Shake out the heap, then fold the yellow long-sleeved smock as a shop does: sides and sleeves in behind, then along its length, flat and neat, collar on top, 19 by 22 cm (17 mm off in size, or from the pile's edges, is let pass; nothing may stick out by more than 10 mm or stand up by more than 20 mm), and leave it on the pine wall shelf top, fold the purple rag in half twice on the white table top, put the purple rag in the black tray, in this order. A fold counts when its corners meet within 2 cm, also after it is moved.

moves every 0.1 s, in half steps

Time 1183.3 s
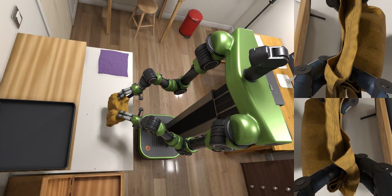C562 R527751361417535456461408501001t500493643i512510646m488512646e636763401 L527751333414535538539592503001t500507643i512490646m488487646e638763292

hold
hold
R502498499
hold
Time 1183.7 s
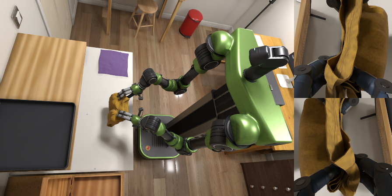C562 R527751361417535456461408501001t500493643i512510646m488512646e636763401 L527751334414535538538592503001t500507643i512490646m488487646e638763292

hold
R504496499
L504498499
hold
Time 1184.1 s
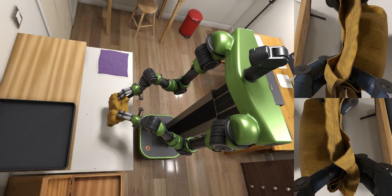C562 R527751361417535456461408501001t500493643i512510646m488512646e636763401 L527751333414535537538592503001t500507643i512490646m488488646e638763292

hold
hold
hold
hold
